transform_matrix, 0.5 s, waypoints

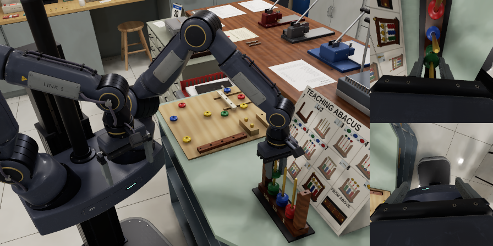R 309 16 1039, 0 0 -100, 0 -100 0, 110. L 462 421 862, 0 0 -100, -35 -94 0, 35. Base. Camera 927 -244 1613, -67 48 -57, 63 77 -9
right matrix: 1.000 0.000 -0.002 0.309 0.000 -1.000 -0.002 0.016 -0.002 0.002 -1.000 1.039; gripper: 0.110
left matrix: 0.937 -0.350 0.000 0.462 -0.350 -0.937 -0.001 0.421 0.001 0.001 -1.000 0.862; gripper: 0.035
base: 0.000 0.000 0.000

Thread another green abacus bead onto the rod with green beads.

right matrix: 1.000 0.000 -0.002 0.308 0.000 -1.000 -0.002 0.016 -0.002 0.002 -1.000 1.040
left matrix: 0.937 -0.349 0.002 0.462 -0.349 -0.937 -0.005 0.421 0.003 0.004 -1.000 0.858; gripper: 0.052
